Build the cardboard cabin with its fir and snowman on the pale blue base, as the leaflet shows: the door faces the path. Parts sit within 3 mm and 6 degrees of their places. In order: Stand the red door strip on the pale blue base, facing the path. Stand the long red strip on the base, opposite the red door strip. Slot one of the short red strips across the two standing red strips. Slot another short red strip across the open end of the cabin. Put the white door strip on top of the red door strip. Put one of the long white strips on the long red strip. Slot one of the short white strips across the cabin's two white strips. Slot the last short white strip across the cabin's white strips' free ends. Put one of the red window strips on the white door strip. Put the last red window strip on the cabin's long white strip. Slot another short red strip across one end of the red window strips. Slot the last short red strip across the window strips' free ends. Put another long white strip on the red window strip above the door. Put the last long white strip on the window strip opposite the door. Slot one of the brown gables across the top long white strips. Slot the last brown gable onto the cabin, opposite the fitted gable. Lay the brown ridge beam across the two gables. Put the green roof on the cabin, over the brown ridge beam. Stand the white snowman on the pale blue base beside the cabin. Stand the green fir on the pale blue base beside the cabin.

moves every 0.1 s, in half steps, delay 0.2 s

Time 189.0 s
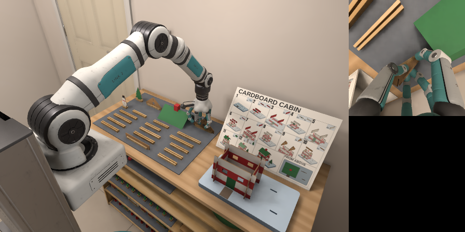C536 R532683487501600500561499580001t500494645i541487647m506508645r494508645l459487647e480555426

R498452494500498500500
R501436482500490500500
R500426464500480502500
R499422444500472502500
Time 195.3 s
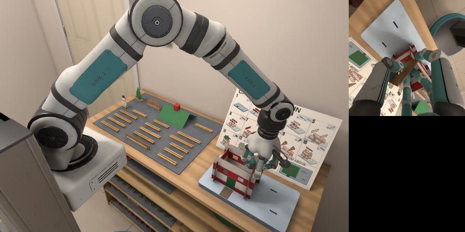C536 R570651384498600502420497560019t500484646i541487647m511515646r489515646l459487647e490527372

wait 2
R498478500
R496458502
R492440508
R483434519500502500500
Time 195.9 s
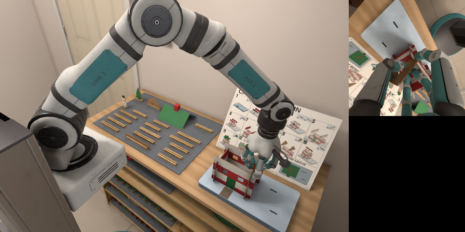C536 R570648384498600502420497560019t500484647i541487647m511515646r489515647l459487647e488525372

R463448550500508502500
R444472577500514502500
R437492589500520500500
R435506590500524500500
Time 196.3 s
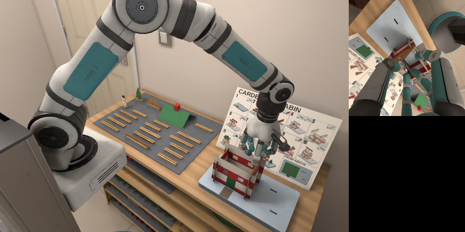C536 R564637392498600502422497563019t500484647i541487647m511515646r489514647l459487647e480518375

R435514590500526500500
R435514589500526500500
R435514589502526500500
R437514589502528502500
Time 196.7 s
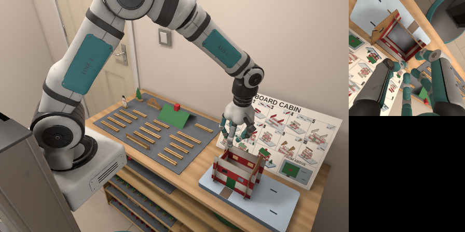C536 R550639412499600502435498576019t500484647i541487647m511515646r489514647l459487647e474515383

R437516589500528502500
R437516591500526500500
R435514590502526500500
R435514589502526500500
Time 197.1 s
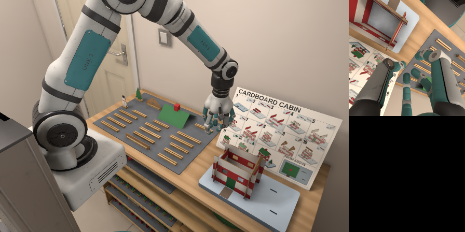C536 R536643432499600502453498588019t500484647i541487647m511515646r489514647l459487647e469515391

R437514589500528500500
R437514589500528502500
R437516587502526502500
R439516589502526500500
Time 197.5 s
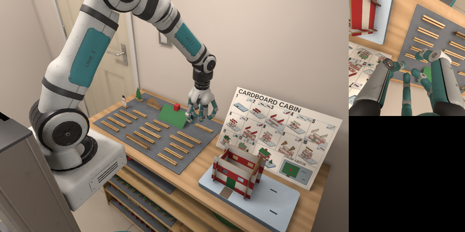C536 R522646452499600501472498596019t500484647i541487647m511515646r489514647l459487647e465517400

R437514589500526500500
R437514589500526500500
R437514587502528502500
R439514587502528502500
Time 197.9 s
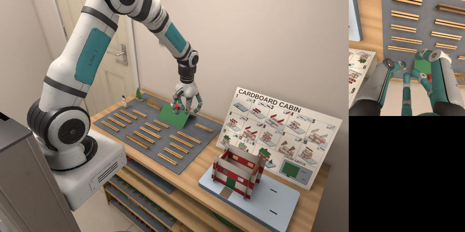C536 R508650472500600501492499600019t500484647i541487647m511515646r489514647l459487647e461521411

R439514589502526500500
R437516589500526500500
R437516589500526500500
R439514589502526500500
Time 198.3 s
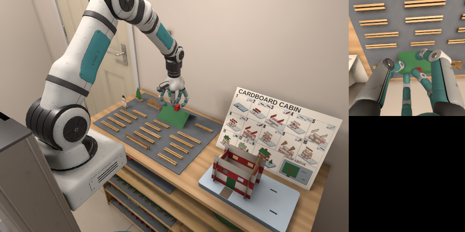C536 R494653492500600501513499599019t500484647i541487647m511515646r489514647l459487647e456528422

R439514587502526502500
R439514587502528502500
R439514587502528500500
R439516587500526500500
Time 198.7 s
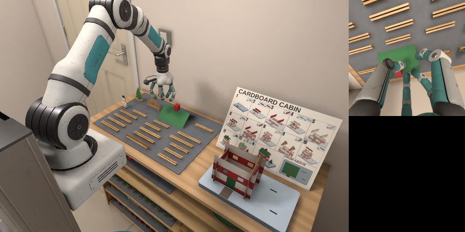C536 R480657513500600501533500595019t500484647i541487647m511515646r489514647l459487647e451539434

R439522587500526500500
R443530581502526500500
R456538562502522500500
R472540538502516500500
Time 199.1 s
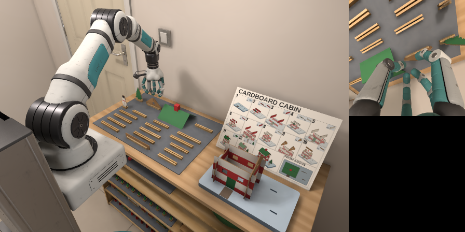C536 R467662532500600500551500586019t500484647i541487647m511515646r489514647l459487647e445556444

R487532519502508500500
R496520506
R498510498502500502500
hold
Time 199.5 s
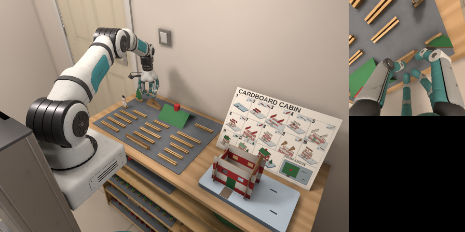C536 R461670541500600500560500580019t500484647i541487647m511515646r489514647l459487647e443567448

hold
hold
hold
hold
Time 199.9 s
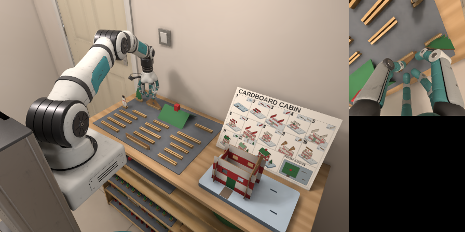C536 R461671540499600501560500580019t500484647i541487647m511515646r489514647l459487647e443567448

R504496496
hold
hold
R500498496
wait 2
R502506498
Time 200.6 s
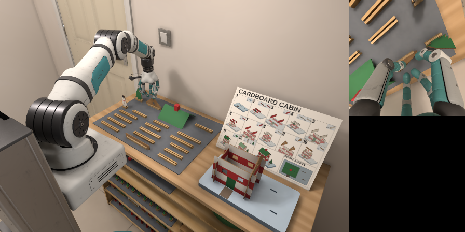C536 R461671540499600501560500580019t500484647i541487647m511515646r489514647l459487647e444567448

R502516498
R500530498
R500538498
R500536498
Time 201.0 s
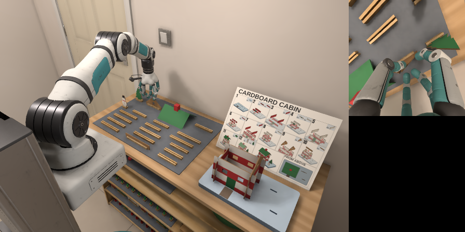C536 R462675540499600500560500580019t500484647i541487647m511515646r489514647l459487647e444570449

R500528496
R500518496
R500510496
R500502498
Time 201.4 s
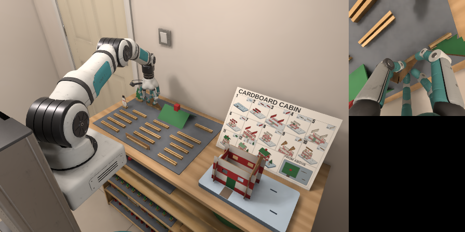C536 R461682540499600500560500580019t500484647i541487647m511515646r489514647l459487647e444575449

hold
R500498496
hold
Rt500510499m497495500r504496500
Rm496495499r505494498
Rt500510498m496494499r505494498
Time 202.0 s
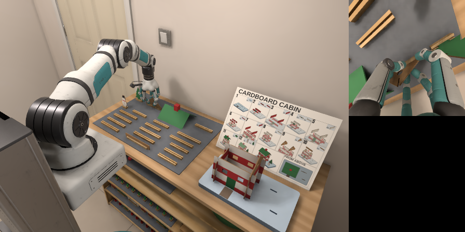C536 R461683540499600501560500580019t500484647i541487647m511515646r489514647l459487647e444575450

Rm495493497r506492496
Rt500504498m495493496r506492496
Rt500506497m494492496
Rt500507496
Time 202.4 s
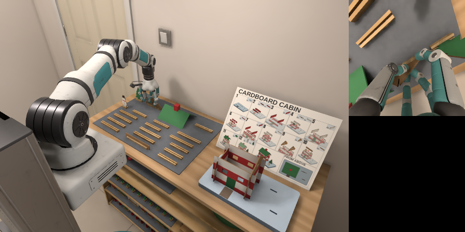C536 R461683540499600501560500580004t500493646i541487647m507509646r493509646l459487647e444575450

Rt500509495
Rt500510494
Rt500511493
hold
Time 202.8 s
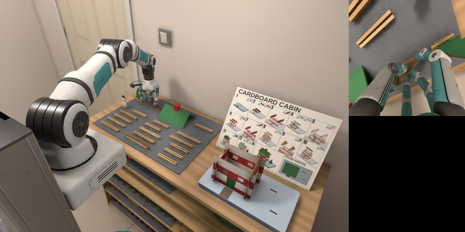C536 R461683540499600501560500580002t500493646i541487647m507508646r493508646l459487647e444575450

hold
R500486496
R500472496
R500458496
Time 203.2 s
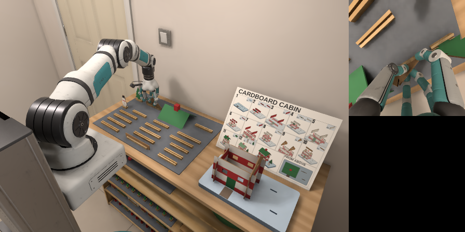C536 R461683540499600501560500580002t500494645i541487647m506508646r493508646l459487647e444575449

R502452492
R507440474500494500500
R513434451500486500500
R522440425500478500500
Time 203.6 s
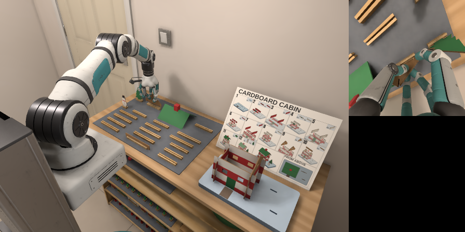C536 R462674539499600501559500580002t500494645i541487647m506508646r493508646l459487647e444564447

R527454405498472500500
R530466398498472500500
R532472396498472500500
R536474396498472500500
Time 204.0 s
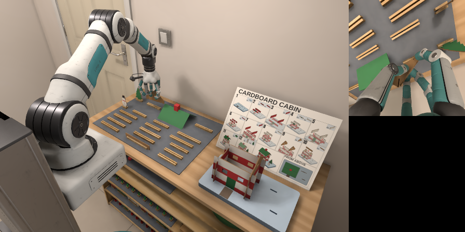C536 R467662522500600501544499590002t500494645i541487647m506508646r493508646l459487647e446542437

R540474396500472500500
R544474398500470500500
R548474401498470500500
R550474403498472500500
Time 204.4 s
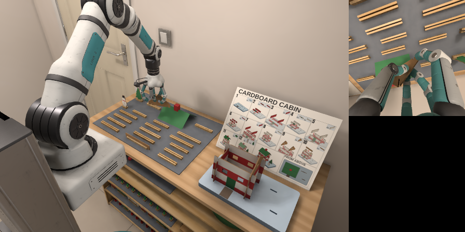C536 R475657500499600501524499597002t500494645i541487647m506508646r493508646l459487647e449527424

R553472405498472500500
R557472407498472500500
R559472407498472500500
R561472409498472498500
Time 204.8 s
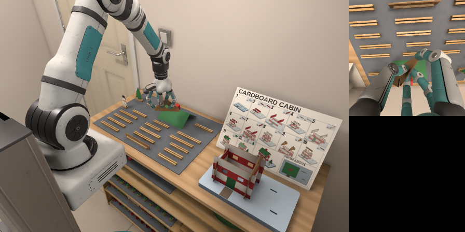C536 R486651479499600501502499600002t500494645i541487647m506508646r493508646l459487647e453518411

R561472411498472498500
R563472411498472500500
R565472411500472500500
R565472413500470500500
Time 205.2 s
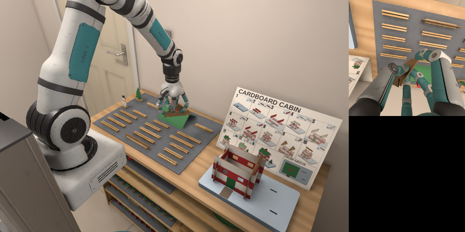C536 R500646459500600500480500598002t500494645i541487647m506508646r493508646l459487647e456512399

R567472414498470500500
R567472414498472498500
R567472416498472498500
R565470413498472500500
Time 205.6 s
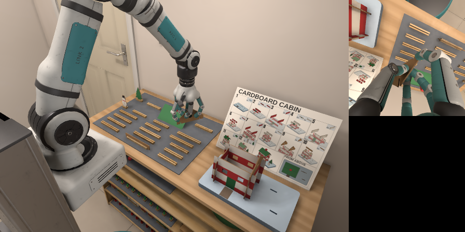C536 R514640440499600500459499591002t500494645i541487647m506508646r493508646l459487647e458509389

R567472414500472500500
R567474414500472498500
R567480416498470498500
R563504419498470498500
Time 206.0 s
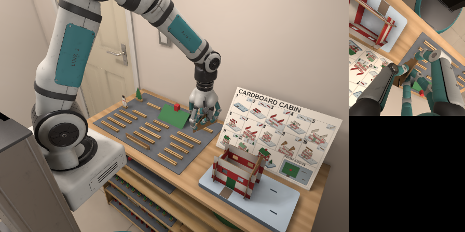C536 R529634422499600501440499580002t500494645i541487647m506508646r493508646l459487647e461508381

R556532425498472500500
R539548450498478500500
R519552475500482498500
R504542492500490498500
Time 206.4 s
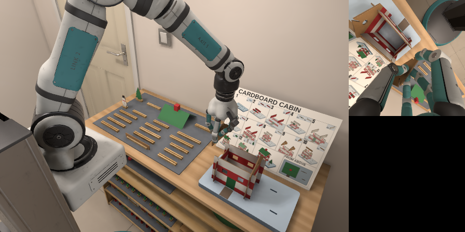C536 R543637405499600500424499565002t500494645i541487647m506508646r493508646l459487647e469511378

R498526496
R498510498
hold
R498498500
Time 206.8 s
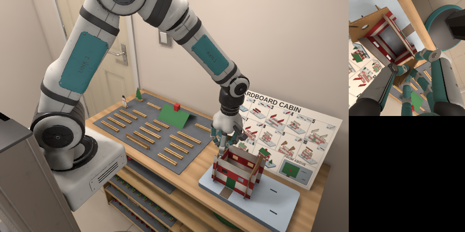C536 R544645403499600500420500561002t500494645i541487647m506508646r493508646l459487647e473514379

hold
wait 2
R496498500
hold
hold
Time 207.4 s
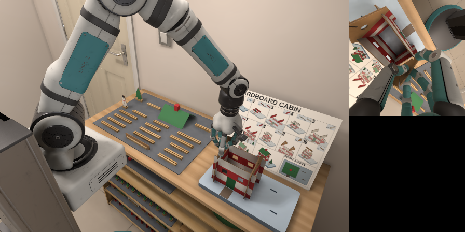C536 R544645403500600500421500561002t500494645i541487647m506508646r493508646l459487647e473514379

hold
R498502498502500506500
R500504498503500510500
R500510498504500508500
R500516498
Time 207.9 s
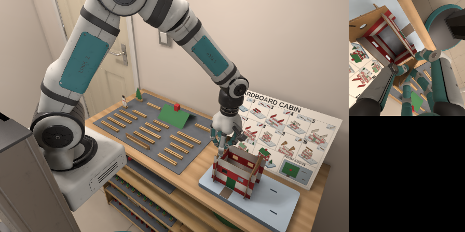C536 R544646404497600501421497561002t500494645i541487647m506508646r493508646l459487647e475515379

R498516498
R496512498
R496506498
hold
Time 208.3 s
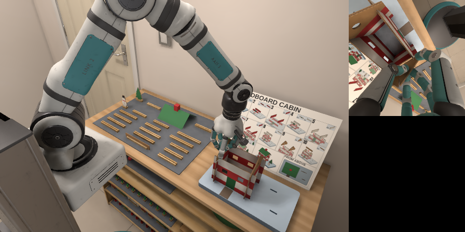C536 R544649403494600502421494561002t500494645i541487647m506508646r493508646l459487647e477517380

hold
R498504500
R498508500
hold
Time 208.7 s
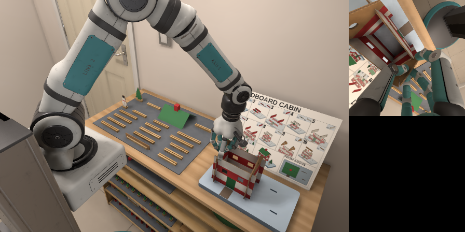C536 R544650403494600502421495561002t500494645i541487647m506508646r493508646l459487647e478517380

R498500498
hold
hold
hold
hold
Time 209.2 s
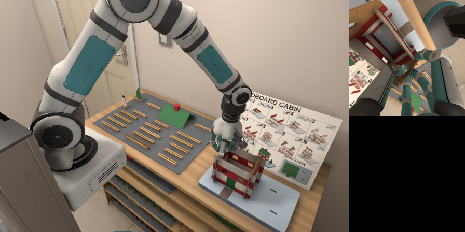C536 R544651403494600502421495561002t500494645i541487647m506508646r493508646l459487647e478517380

Rt500492500m503505500r497505500
hold
Rt500492500m503505500r497505500
Rt500491501m504505500r497505500
Rt500496501r498503500
Rm501502501r499502501
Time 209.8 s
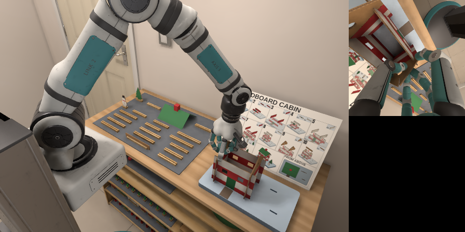C536 R544651403494600502421495561014t500486645i541487647m509513646r491513646l459487647e478517380

Rt500501501m500500501
Rr500500501
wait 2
R498482498
R498464498
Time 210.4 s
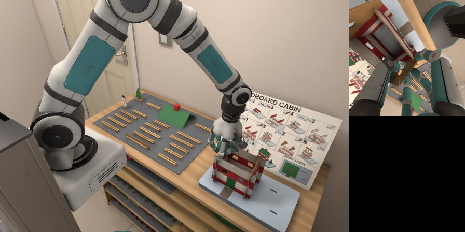C536 R544651403494600502421495561020t500483647i541487647m511515647r489515647l459487647e478517380

R498446500
R492438504
R473436515500508500500
R453444525500518500500
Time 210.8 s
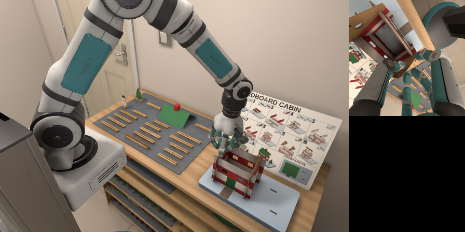C536 R544643404495600502421495561019t500483647i541487647m511515647r489515647l459487647e472513378

R436474534500528500500
R426506542498534500500
R423528544498536500500
R426536542500536500500
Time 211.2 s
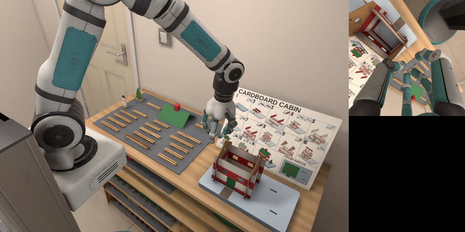C536 R533635410495600502431495573019t500483647i541487647m511515647r489515647l459487647e461508379

R426538540500536500500
R428538540500536500500
R428538540500536500500
R426538540500538500500
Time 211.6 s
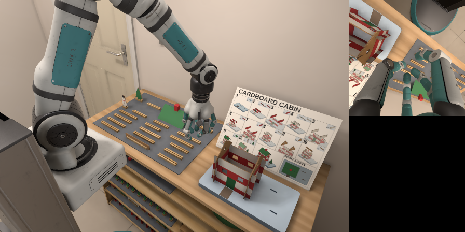C536 R516643420497600502454497589019t500483647i541487647m511515647r489515647l459487647e457507383

R426538542500538500500
R428538542500536500500
R428538540500536500500
R426538540500536500500
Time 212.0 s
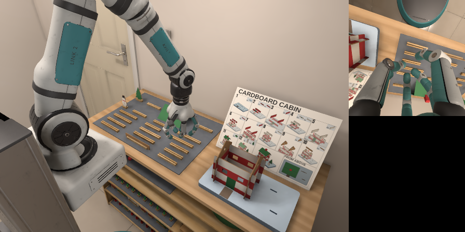C536 R500651429498600502481498598019t500483647i541487647m511515647r489515647l459487647e455508389

R428536540500536500500
R428538540500536500500
R428538540500536500500
R428538540500536500500
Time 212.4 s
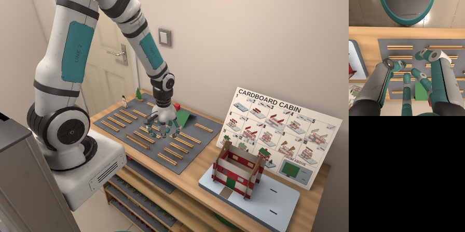C536 R484660438499600501508499600019t500483647i541487647m511515647r489515647l459487647e452510398

R428538540502536500500
R428538540502538500500
R430540540500538500500
R432540538500536502500
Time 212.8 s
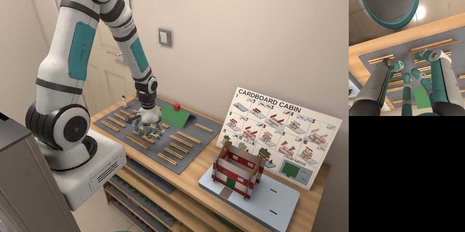C536 R468669448500600501535499594019t500483647i541487647m511515647r489515647l459487647e448515410

R444538529500530502500
R463532520500522500500
R479524511502512500500
R490516503
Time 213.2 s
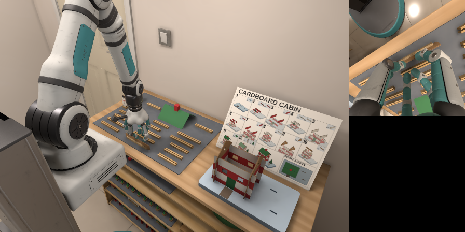C536 R454678456501600499557500582019t500483647i541487647m511515647r489515647l459487647e443521420

R496506500
hold
hold
hold
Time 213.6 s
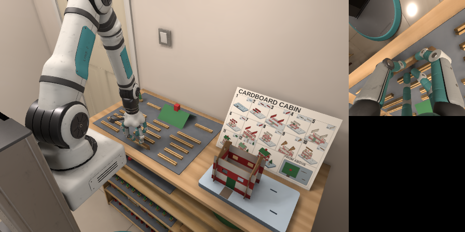C536 R452681457501600500560499580019t500483647i541487647m511515647r489515647l459487647e442523422

hold
hold
R502500496
hold
R502498496
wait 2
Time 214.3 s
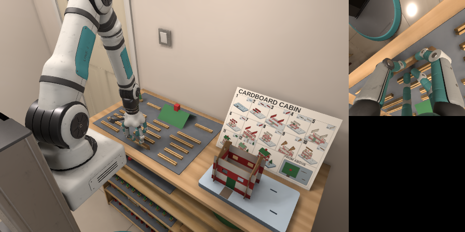C536 R452681457500600500560499580019t500483647i541487647m511515647r489515647l459487647e443523422

R500510498
R500520498
R500520498
R500514498
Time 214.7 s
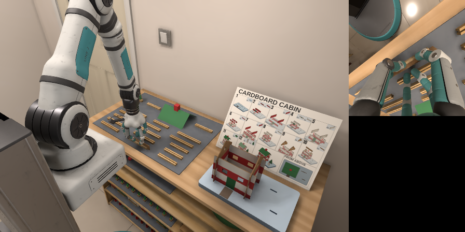C536 R452684457500600500560500580019t500483647i541487647m511515647r489515647l459487647e443525424

hold
R502500498
hold
hold
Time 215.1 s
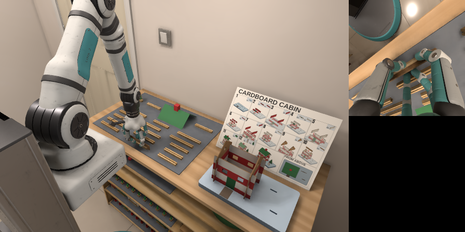C536 R452686457500600500560499580019t500483647i541487647m511515647r489515647l459487647e444526425

R500498498t500510499m496495500r503495500
Rm495494498r504494498
Rt500510498m495493498r505493498
Rt500505498m494492496r506492496
Rt500504498m494492495r506492496
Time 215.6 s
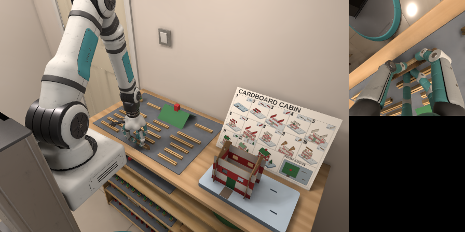C536 R452686457500600500560499580007t500492646i541487647m507511646r492511646l459487647e444526425

Rt500506497m494492494r506492495
Rt500509496r507492494
Rt500510495m494493495
Rt500511494r507492494
Rt500512493
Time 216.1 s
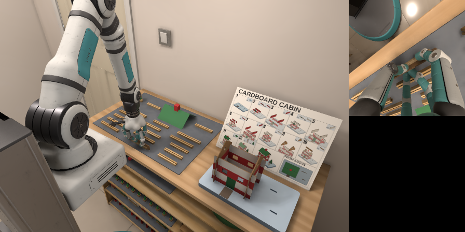C536 R452686457500600500560499580002t500493646i541487647m506508645r494508645l459487647e444526425

Rt500512492
hold
R500496498
R500486498
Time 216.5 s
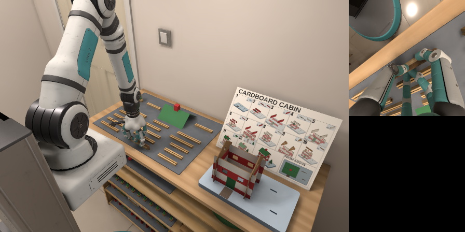C536 R452686457500600500560500580002t500494646i541487647m506508646r494508646l459487647e444526425

R500476498
R502464498
R500460498
R500472496
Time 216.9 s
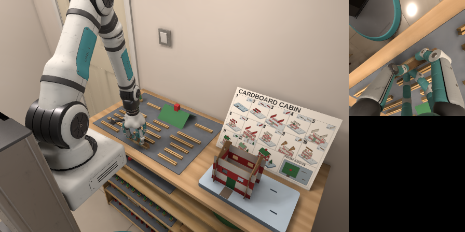C536 R452681457501600500560499580002t500494645i541487647m506508646r494508646l459487647e443523422

hold
hold
hold
R504480496
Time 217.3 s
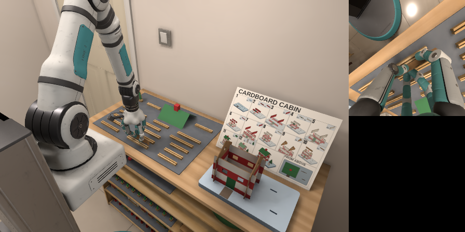C536 R452678457500600500560499580002t500494645i541487647m506508646r494508646l459487647e442521419

R510460493500502500500
R527446483
R544442472
R564444464
